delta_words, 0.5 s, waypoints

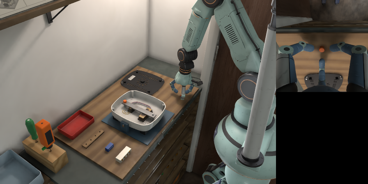R 235 863 1089, -1 100 1, -91 -1 -42, 46, tips 0 -31 133, 27 15 133, -27 15 132. Base. Camera 892, 0 61 79, 100 0 0

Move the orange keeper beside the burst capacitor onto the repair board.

R up 3 away 1 tipaway 0 close 1t500500500i500501500m500500500 B500500500
